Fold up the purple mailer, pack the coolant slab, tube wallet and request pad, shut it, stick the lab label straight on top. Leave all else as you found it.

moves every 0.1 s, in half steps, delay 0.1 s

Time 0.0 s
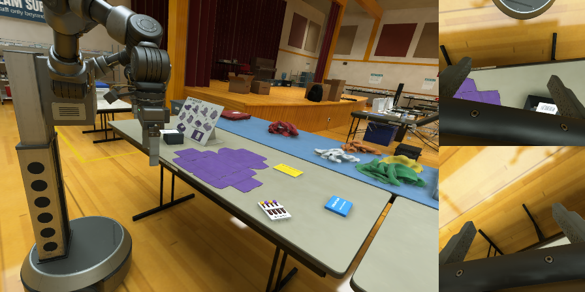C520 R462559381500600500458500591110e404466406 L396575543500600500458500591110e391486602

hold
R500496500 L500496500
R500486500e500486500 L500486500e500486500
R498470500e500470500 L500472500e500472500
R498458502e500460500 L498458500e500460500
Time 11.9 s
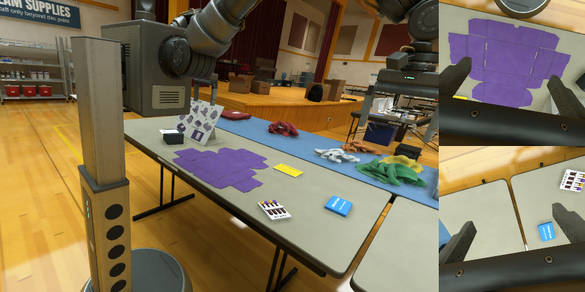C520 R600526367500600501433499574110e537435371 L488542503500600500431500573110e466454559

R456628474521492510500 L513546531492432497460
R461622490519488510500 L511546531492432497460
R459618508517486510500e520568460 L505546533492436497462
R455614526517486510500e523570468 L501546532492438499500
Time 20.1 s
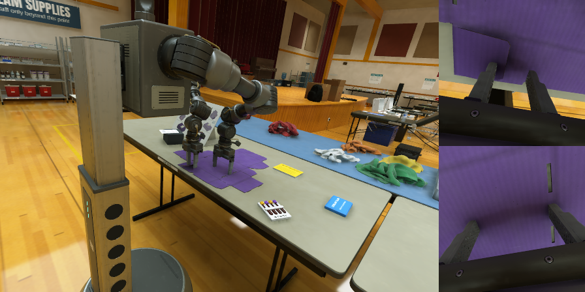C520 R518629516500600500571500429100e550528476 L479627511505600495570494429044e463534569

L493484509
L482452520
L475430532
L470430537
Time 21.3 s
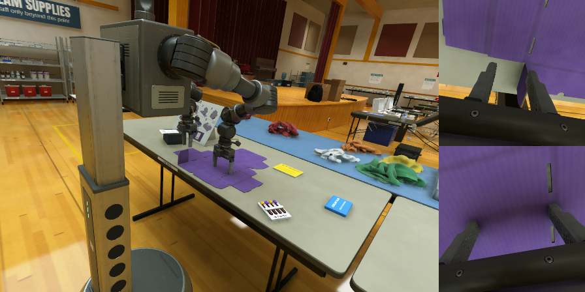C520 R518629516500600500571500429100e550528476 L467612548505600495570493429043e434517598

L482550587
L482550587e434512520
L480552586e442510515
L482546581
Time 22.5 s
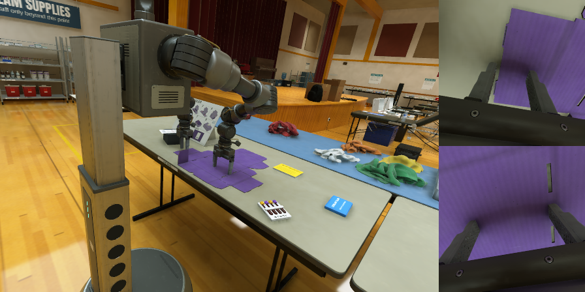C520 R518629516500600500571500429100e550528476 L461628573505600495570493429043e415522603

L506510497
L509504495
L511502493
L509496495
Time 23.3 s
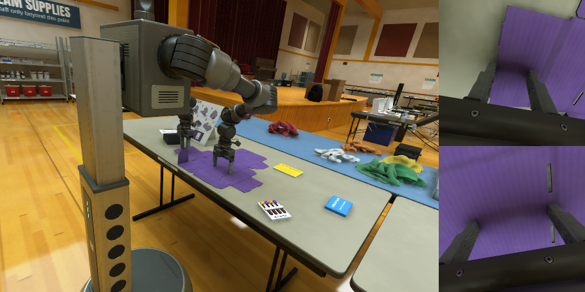C520 R518629516500600500571500429100e551528476 L462623571504600496571494430045e418520603

L537446465
L551454455
L558468445
L562486442e567494476
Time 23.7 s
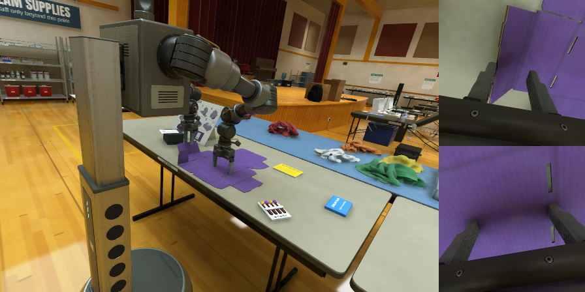C520 R518629516500600500571500429100e550528476 L470612563504600497571495430044e428514601

L559506445
L551528453
L537544467
L504554500494500495500
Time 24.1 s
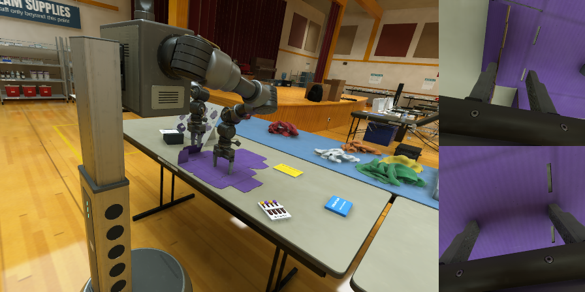C520 R518629516500600500571500429100e550528476 L481614552505600495571493430042e441517595

L470558535491500491500
L464552543489500489500
L469548533491500489500
L484538517495500493500
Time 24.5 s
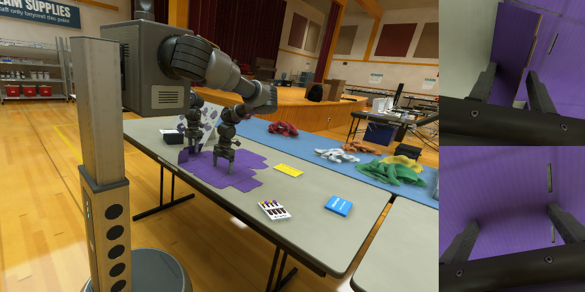C520 R518629516500600500571500429100e551528476 L474625559511599489570485430044e426524599

L497524506496500498500
L506512499
L509504495498500498500
L509492495496500496500
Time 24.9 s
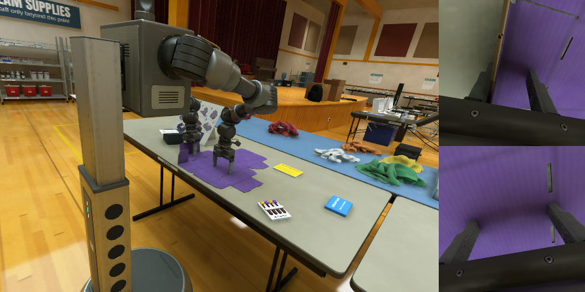C520 R518629516500600500571500429100e550528476 L474628559512599488570483430044e424527599

L511480495493500491500
L513462491489500489500
L519448486487500489500
L529442475e503468508
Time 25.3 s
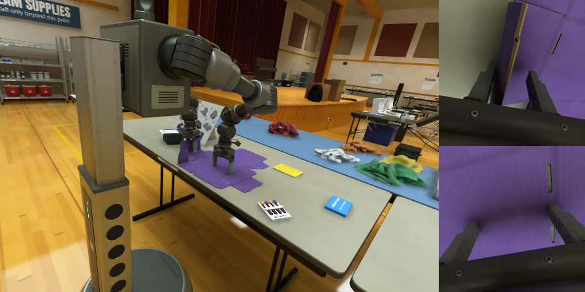C520 R518629516500600500571500429100e551528476 L474623558517597483569476432045e420525601

L540440464498500500500e545462496
L553446451507502507500
L562458442513502513500
L568474436515500515500
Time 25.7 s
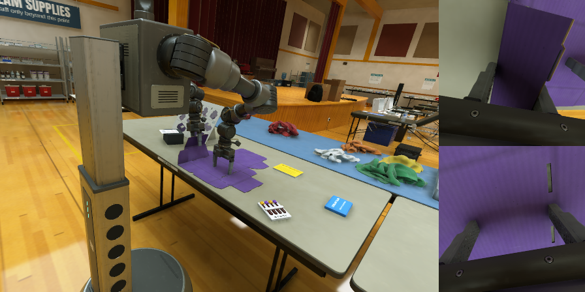C520 R518629516500600500571500429100e550528476 L484609549513598487569482430044e436515597

L562486444515500515500
L511494495511500509500
L453498550
L428506575e423486551
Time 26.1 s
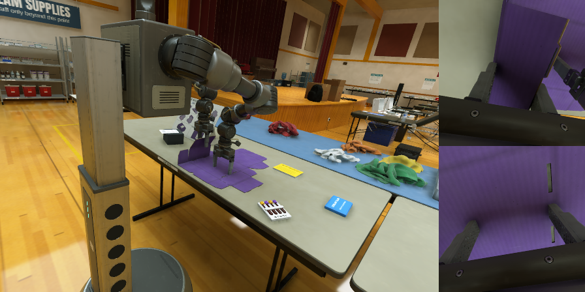C520 R518629516500600500571500429100e550527477 L486607547505600495571493429043e445513592

L439510574e426490543
L489510571498500502500
L539510574497500506500
L567510579497500506500
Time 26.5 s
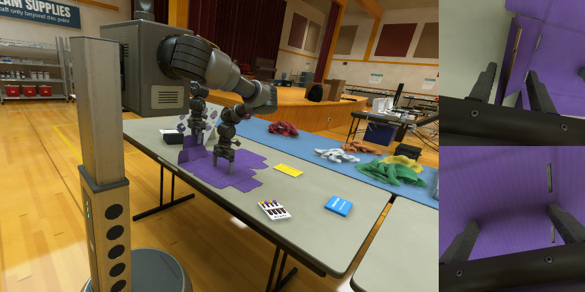C520 R518629516500600500571500429100e550528476 L482609563504600494570493429043e436511598

L575510580498500504500
L569520573498500504500
L558536562498500502500
L538568542
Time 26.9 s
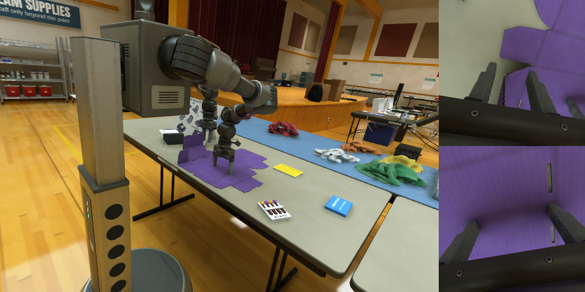C520 R518629516500600500571500429100e550528476 L495612577501600492571493430043e442512595

L518590522500500500500
L505566509
L502524502
hold
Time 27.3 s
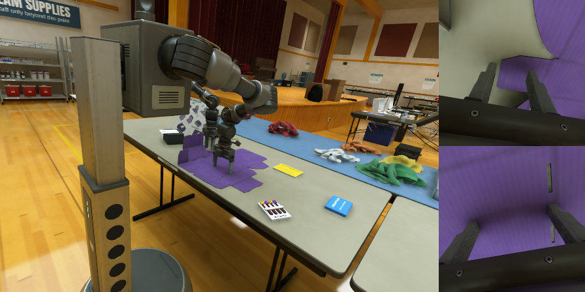C520 R518629516500600500571500429100e550528476 L498626581501600491571493430043e447521589

hold
hold
hold
L502504502
hold
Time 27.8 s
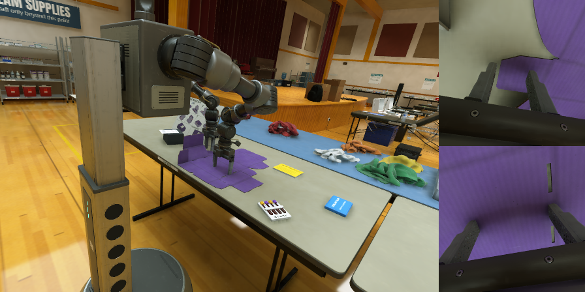C520 R518629516500600500571500429100e550528476 L498626581501600492571493430043e447522589

L502504502
hold
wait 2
L504514500
L504524500
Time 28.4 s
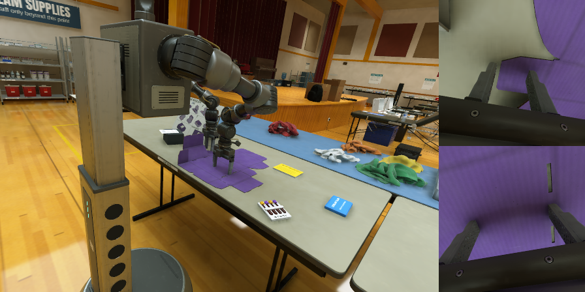C520 R518629516500600500571500429100e550528476 L498626581501600492571493430043e448522589

L504520500
L506510499
L509504493
L513504489
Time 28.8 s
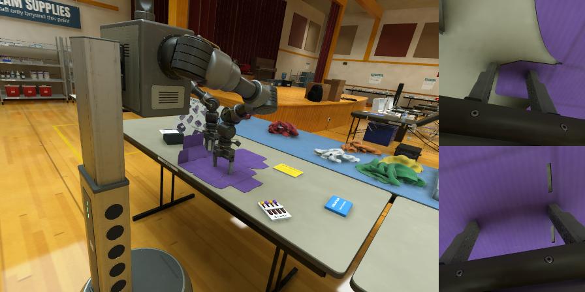C520 R518629516500600500571500429100e550528476 L499629581501600492571494430044e449524587

L511500493
L509492495
L511476493
L515462489
